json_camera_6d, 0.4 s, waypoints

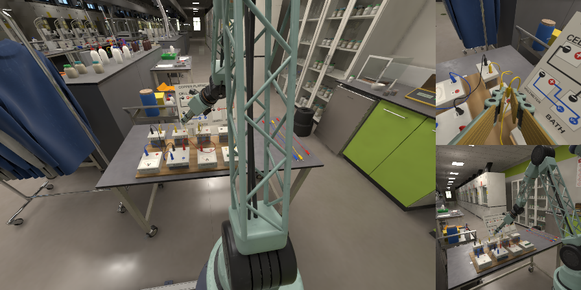R -200 -150 882, -61 32 72, 51 -53 67, 12. Base. Camera 645, 0 -78 -63
{"arm": {"position": [-0.200, -0.150, 0.882], "rotation": [-0.605, -0.780, -0.161, 0.511, -0.535, 0.673], "gripper": 0.012}, "base": [0.000, 0.000, 0.000]}

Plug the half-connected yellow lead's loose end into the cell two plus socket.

{"arm": {"position": [-0.203, -0.132, 0.909], "rotation": [-0.575, -0.797, -0.185, 0.527, -0.534, 0.662], "gripper": 0.000}, "base": [0.000, 0.000, 0.000]}
